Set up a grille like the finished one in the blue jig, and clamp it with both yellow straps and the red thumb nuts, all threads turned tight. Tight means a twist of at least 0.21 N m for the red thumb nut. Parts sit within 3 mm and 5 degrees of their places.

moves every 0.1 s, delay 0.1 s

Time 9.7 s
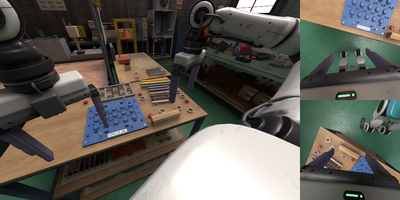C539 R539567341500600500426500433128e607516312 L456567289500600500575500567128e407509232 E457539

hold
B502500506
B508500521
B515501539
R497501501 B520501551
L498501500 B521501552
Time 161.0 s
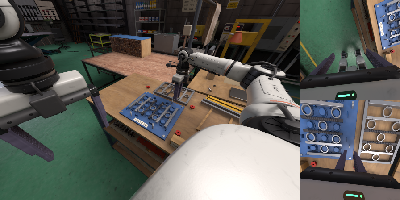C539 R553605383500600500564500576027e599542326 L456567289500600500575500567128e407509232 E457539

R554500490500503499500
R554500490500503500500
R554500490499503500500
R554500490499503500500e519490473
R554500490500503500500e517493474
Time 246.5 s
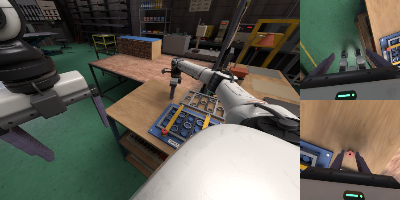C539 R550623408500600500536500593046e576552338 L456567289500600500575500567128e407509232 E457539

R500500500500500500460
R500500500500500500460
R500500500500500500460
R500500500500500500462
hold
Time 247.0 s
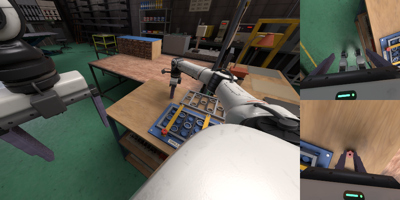C539 R549623408500600500536500593027e576552338 L456567289500600500575500567128e407509233 E457539

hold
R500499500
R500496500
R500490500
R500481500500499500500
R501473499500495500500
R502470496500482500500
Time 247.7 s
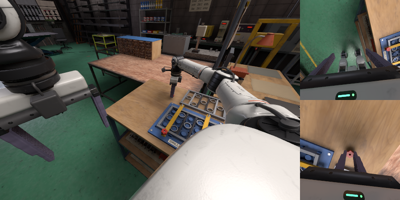C539 R549619408500600500536500593027e577551338 L456567289500600500575500567128e407509232 E457539

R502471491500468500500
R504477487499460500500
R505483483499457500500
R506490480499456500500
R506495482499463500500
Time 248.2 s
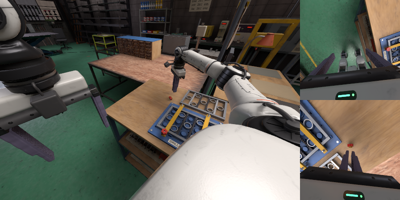C539 R551605403500600500478500598000e584546336 L456567289500600500575500567128e407509233 E457539

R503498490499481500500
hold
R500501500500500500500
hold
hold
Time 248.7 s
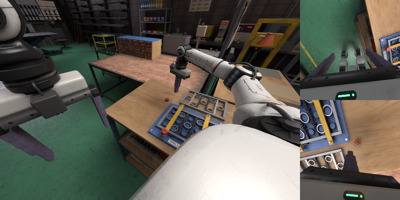C540 R552604398500600500447500585000e589545333 L456567289500600500575500567128e407509232 E457539

R499500500500499500540
R495500500500497500540
R490499501500493500540
R484499501500482500540
R479500501500470500540
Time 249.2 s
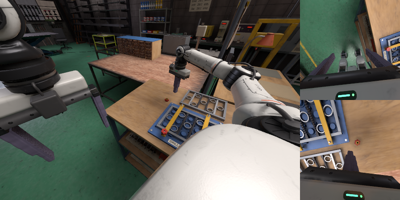C539 R550604398500600500443500582004e588546334 L456567289500600500575500567128e407509233 E457539

R476505501500462500521
R476511501500460500500
R484517501500473500500
R492520501500488500500
R497515501
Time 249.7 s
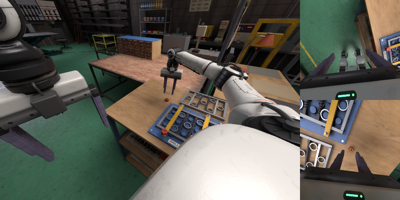C539 R539608399500600500406500535046e581548337 L456567289500600500575500567128e407509232 E457539

R499507500
R500502500
hold
hold
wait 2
R500501500500502500500
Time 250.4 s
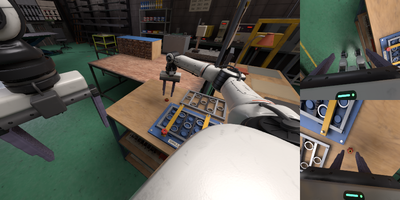C539 R538612399500600500406500533046e580549337 L456567289500600500575500567128e407509232 E457539

R500503500500505500500
R500504501500511500500
R500504501500516500500
R500504500500521500500
R499504500500526500500
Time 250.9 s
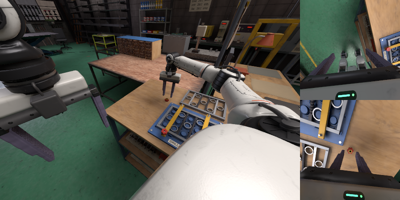C539 R538613399500600500412500547046e580550337 L456567289500600500575500567128e407509233 E457539

R499505501500530500500
R500506501500531500500
R500506500500531500500
R500505500500531500500
R500505500500529500500
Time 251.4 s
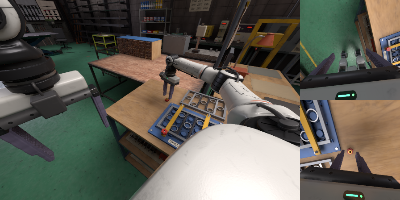C539 R538616399500600500449500586046e580551337 L456567289500600500575500567128e407509232 E457539

R500506500500524501500
R500509500500515501500
R500511500500507500500
R499509500
R499504500
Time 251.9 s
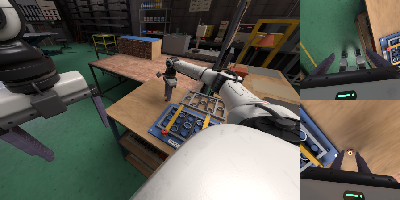C539 R538620399500600500483500599046e579553337 L456567289500600500575500567128e407509233 E457539

R500501500500500500500
R501500500500500500460
R500500500500500500460
R500500500500500500460
hold
R500500500500500500460
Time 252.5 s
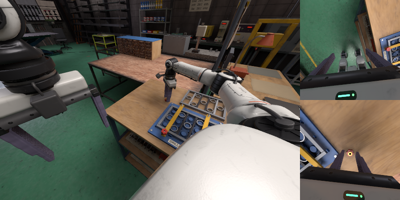C539 R538622400500600500484500599032e579553337 L456567289500600500575500567128e407509233 E457539

R500500500500500500479
R500499500
R500494500
R500487500
R500475500
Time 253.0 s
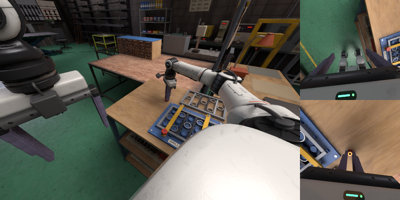C540 R538621399500600500484500599017e579553337 L456567289500600500575500567128e407509232 E457539

R500463498
R496455492
R492454483
R486466469
R480481457
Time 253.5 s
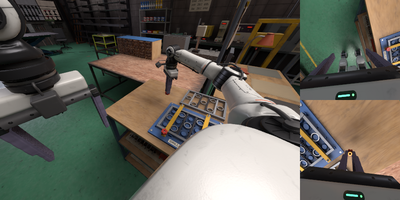C539 R536601396500600500484500599017e581547337 L456567289500600500575500567128e407509233 E457539

R478494451
R476499449
R475501448
R476501448e502499499
R476501450e499497501
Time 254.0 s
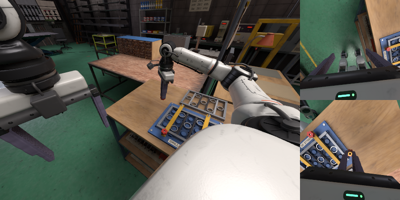C539 R524596371500600501484499599017e587547334 L456567289500600500575500567128e407509233 E457539

R478501454e494499503
R484502467e493503503
R492502483
R497501493
hold
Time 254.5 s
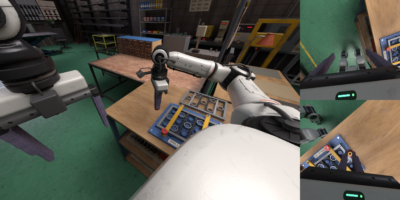C539 R514596351500600500484500599017e585547335 L456567289500600500575500567128e407509233 E457539

R499500500
hold
hold
hold
B504500497
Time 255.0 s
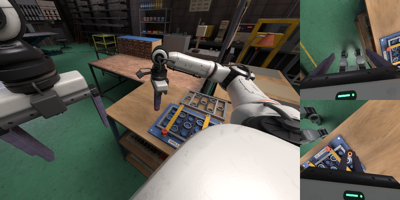C539 R514596351500600500484500599017e585547335 L456567289500600500575500567128e407509232 E457539

B514500489
B522500481
B521500482
B511500490
B502500494
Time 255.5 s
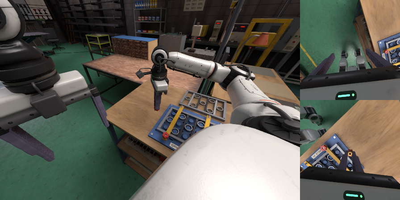C540 R514597351500600499484501599017e586546334 L456567289500600500575500567128e408509232 E457539

B498500489
B499500480
B500500471
B500500462
R501500500 L501500500 B500500455
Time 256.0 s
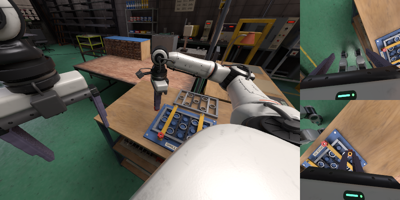C540 R514596351500600500484500599017e585547335 L456567289500600500575500567128e408509232 E457539

B500500448
R501500500 B500500442
B500500436
B500500431
B500500427
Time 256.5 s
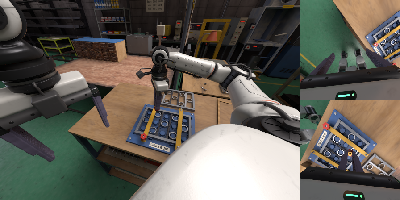C539 R514596351500600500484500599017e583547337 L456567289500600500575500567128e407509230 E457539

R501500500 B500500423
B500500421
L501500500 B500500419
B500500418
B500500417
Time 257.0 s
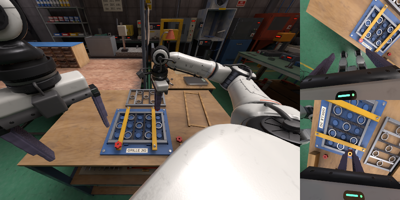C539 R515596351500600500484500599017e582546337 L456567289500600500575500567128e407509229 E457539

B500500418
B500500420
B501500423
B501500427
B500500431
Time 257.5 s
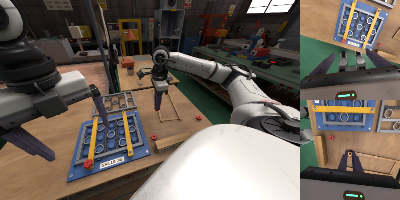C539 R515596351500600500484500599017e583546336 L456567289500600500575500567128e407509230 E457539

B499500435
L500499500 B500500440
R499500500 B500500447
L499500500 B500500454
B500500462
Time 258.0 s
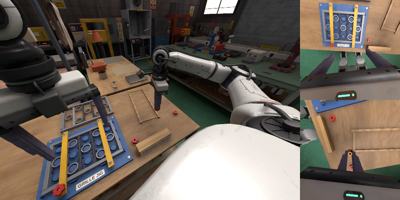C540 R514596351500600500484500599017e584546336 L456567289500600500575500567128e407509231 E457539

B500500469
R499500500 B500500477
B500500486
R499500500 L499500499 B500500494
hold
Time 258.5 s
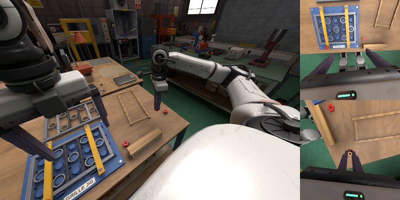C540 R514596351500600500484500599017e585547335 L456567289500600500575500567128e407509232 E457539

hold
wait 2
E506501
E528503
E560507
E593511
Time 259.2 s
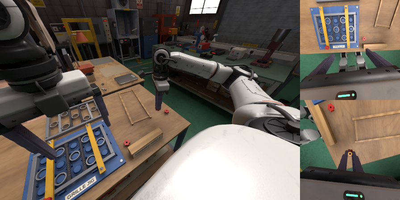C540 R518596350500600500487500599017e589547332 L458567291500600500577500564128e407509236 E459539

E616514
E625515
E616514
E592511
E557507
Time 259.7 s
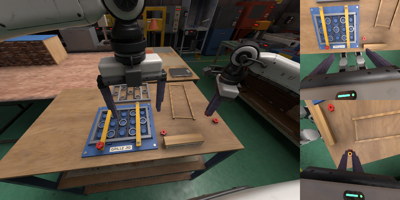C544 R581595323500600500543500590017e631545269 L498566305500600500599500512128e426507286 E492543

hold
hold
hold
hold
hold
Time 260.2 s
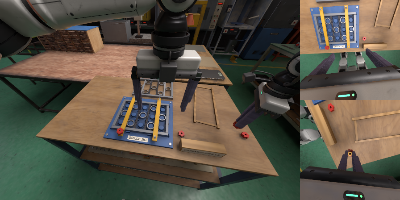C545 R598594306500600500560500580017e636545243 L513565305500600500600500492128e439507301 E503545

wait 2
L498501502
L492502508500499499500
L483504516501497499500
L473507523501496499500
L464510528501495499500
L456514530501494499500
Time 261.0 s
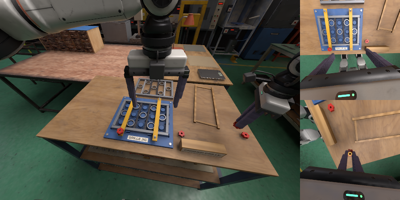C545 R598594306500600500560500580017e636545243 L506567311501600501600499496128e432509301 E503545

L448518530501493499500e455515492
L441521528500493499500e452515487
L437524524500493500500
L436526519500493501500
L437527512499493502500
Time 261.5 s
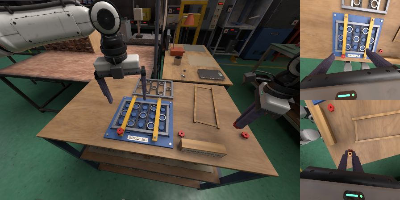C545 R598594306500600500560500580017e636545243 L478577327504600502600496509128e407518296 E503545

L441526506499493502500
L448524500499494502500
L456520497499495502500
L466515497e482507483
L478510497500498501500e489501488
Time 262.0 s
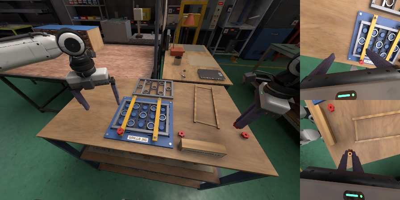C545 R598594306500600500560500580017e636545243 L446591330501600500598499521128e386528283 E503545

L490505499e495499494
L497501500e499501499
hold
hold
hold
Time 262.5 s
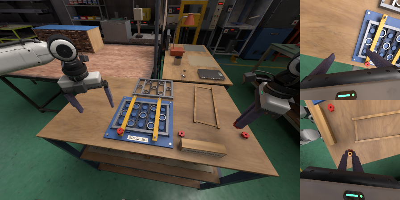C545 R598594306500600500560500580017e636545243 L442593330500600500598500522128e384528281 E503545

R500495500
R498489500
R490483502
R480481505500501502500
R465487507500506509500
R454494509500511516500 L501500500499500500460
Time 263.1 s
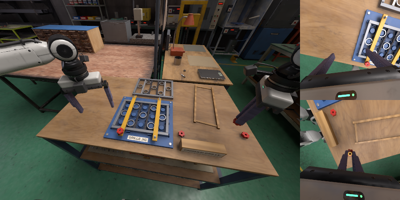C545 R594588307499600500560501580017e634544247 L442593330500600500598500522128e384528281 E503545

R454498508499513521500 L506498499499499499460
R458499508498514524500 L512496499500497497460
R462498507497514525500 L519494499500492491500
R463497507495514524500 L524493498498488485500
R463496507494514524500 L526493498496484480460
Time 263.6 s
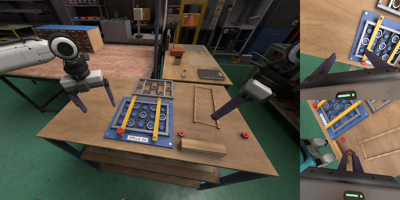C545 R570586311462592502572528563017e633548249 L447592330506600500596494527107e385529282 E503545

R462496507494513524500 L526493499494482477460
R463496507493512524500 L525493499492481475478
R464495507491511524500 L525492499491482475500
R465495508490510524500e498512498 L525493499490483476500
R465494507490509524500e497514499 L525493499488484476500
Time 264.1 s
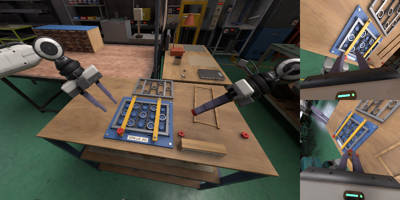C545 R550584316426567505563566540017e633554247 L461588328547588496572464559046e379535276 E503545

R465494507489508524500e495518501 L524493499486485476500
R466494507488507524500 L524493498485486476500
R466494506487505524500 L524492499484487477500
R466494507487504524500 L523492499483489477500e499513497
R463494508488503523500 L522493499481491476500
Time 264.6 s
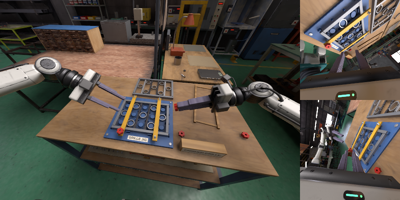C545 R531581320405529507530594516017e629564248 L474584327581558494535461585046e376542271 E503545

R461494508489502520500 L522493499481492476500e503525500
R466496507493501513500 L522493498480494476500e506535500
R476498505497501506500 L523493498480495477500e509539500
R487500502 L530494498482497480500e514539504
R495501500 L536495498486498484500e518538506
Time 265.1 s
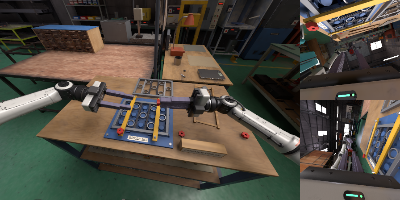C545 R514578324400500508500600500017e619578254 L486580326598516492510488599046e378557271 E503545

L534497498492499490500e517529506
L526499498e513519505
L516499498e508511503
L507500499e504507501
hold
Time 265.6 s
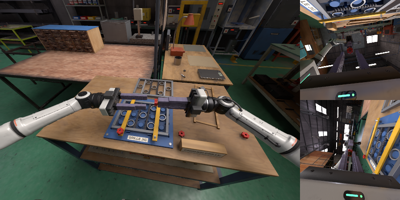C545 R512579325400500508500600500017e619579255 L501579325600499492508500600046e386571273 E503545

hold
L500500500
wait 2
L504500500
L509500499499500500500e506506502
L516500499e510510504
